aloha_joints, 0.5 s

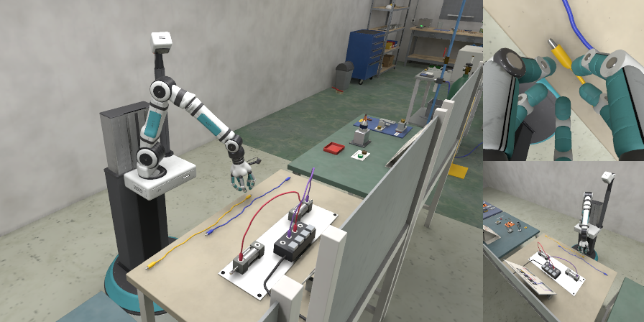R joints -29 9 122 7 36 113, 472 252 71, 17 18 -97, 3 -98 -18, 35, tips 0 -26 147, 25 -8 147, 15 21 146, -15 20 146, -25 -8 147. Torso joints 558. Base. Camera 1399 -951 1009, -55 69 -46, 77 64 3
[-0.509, 0.151, 2.130, 0.128, 0.626, 1.971, 0.22, 0.000, -0.026, 0.147, 0.025, -0.008, 0.147, 0.015, 0.021, 0.146, -0.015, 0.020, 0.146, -0.025, -0.008, 0.147, 0.558, 0.000, 0.000, 0.000]

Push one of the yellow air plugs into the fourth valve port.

[-0.521, 0.372, 1.945, 0.094, 0.788, 2.000, 0.23, 0.000, -0.027, 0.146, 0.025, -0.007, 0.147, 0.015, 0.020, 0.146, -0.016, 0.021, 0.146, -0.026, -0.008, 0.146, 0.558, 0.000, 0.000, 0.000]
